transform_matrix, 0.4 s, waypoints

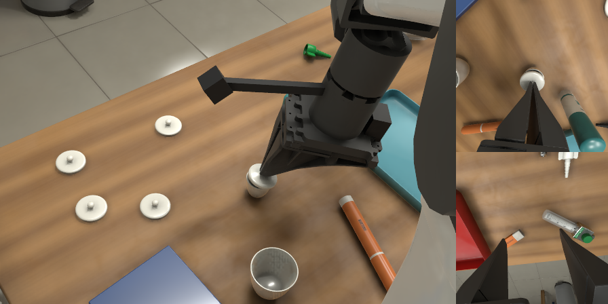R 397 -295 116, -4 -6 -100, 1 100 -6, 75. L 321 151 49, 5 14 -99, 75 -66 -6, 2. Camera 101 438 494, 45 -45 -77, -62 -78 10
right matrix: -0.999 0.007 -0.035 0.397 0.009 0.998 -0.055 -0.295 0.035 -0.056 -0.998 0.116; gripper: 0.075
left matrix: 0.663 0.747 0.050 0.321 0.735 -0.663 0.141 0.151 0.139 -0.057 -0.989 0.049; gripper: 0.002

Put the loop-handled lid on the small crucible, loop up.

left matrix: 0.665 0.746 0.037 0.323 0.737 -0.663 0.130 0.154 0.122 -0.059 -0.991 0.047; gripper: 0.000
